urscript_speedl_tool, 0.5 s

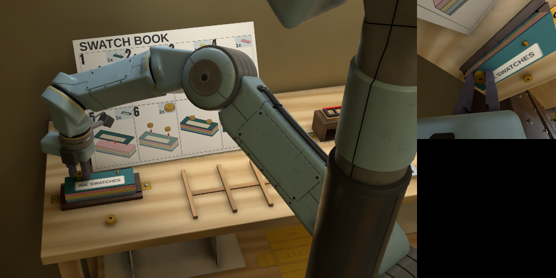R -267 709 786, 0 100 0, 95 0 -30, 21. Base. Camera 763, 0 62 79, 100 0 0

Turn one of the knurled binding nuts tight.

speedl(in_tool([-0.016, -0.009, 0.000, 0.01, 0.00, 1.87]), a=5)
rq_move(217)
set_base([0.000, 0.000, 0.000])
